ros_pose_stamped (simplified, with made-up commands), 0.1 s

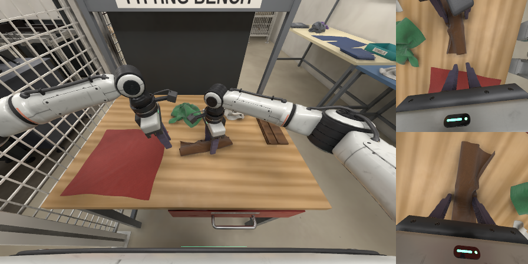R 503 -56 874, 0 0 -100, 97 26 0, 66. L 458 119 956, 4 -17 -98, -97 -26 0, 25. Base. Head 0 49. Camera 148 0 1368, 66 0 -75, 0 -100 0
right_pose: {position: {x: 0.5035, y: -0.0562, z: 0.8742}, orientation: {x: -0.610, y: -0.793, z: -0.001, w: 0.001}}
right_gripper: {position: 0.0657}
left_pose: {position: {x: 0.4584, y: 0.1185, z: 0.9564}, orientation: {x: 0.790, y: -0.607, z: 0.069, w: 0.053}}
left_gripper: {position: 0.0247}
base: {forward: 0.0000, left: 0.0000, turn_left: 0.000}
head: {pan: -0.001, tilt: 0.850}

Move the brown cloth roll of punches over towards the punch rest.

right_pose: {position: {x: 0.5034, y: -0.0563, z: 0.8742}, orientation: {x: -0.610, y: -0.793, z: -0.001, w: 0.001}}
right_gripper: {position: 0.0597}
base: {forward: -0.0001, left: 0.0000, turn_left: 0.000}
head: {pan: -0.001, tilt: 0.849}
